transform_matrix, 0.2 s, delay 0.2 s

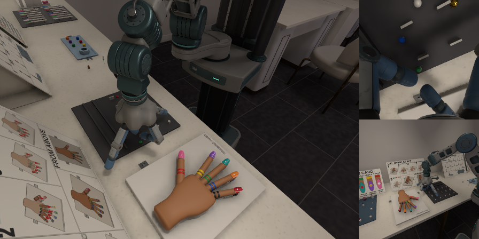R 596 78 30, -4 0 -100, -8 100 0, 12, tips 0 -16 126, 123 0 139, 0 15 125, -122 0 140. Base. Camera 860 379 510, -60 -38 -70, -61 79 9
matrix: -0.996 -0.084 -0.036 0.596 -0.084 0.996 0.001 0.078 0.035 0.004 -0.999 0.030; gripper: 0.012; thumb: 0.000 -0.016 0.126; index: 0.123 0.000 0.139; middle: 0.000 0.015 0.125; ring: -0.122 0.000 0.140
base: 0.000 0.000 0.000

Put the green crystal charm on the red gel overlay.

matrix: -0.996 -0.083 -0.036 0.595 -0.084 0.997 0.001 0.077 0.035 0.004 -0.999 0.015; gripper: 0.014; thumb: 0.000 -0.017 0.128; index: 0.124 0.000 0.138; middle: 0.000 0.016 0.127; ring: -0.124 0.000 0.138
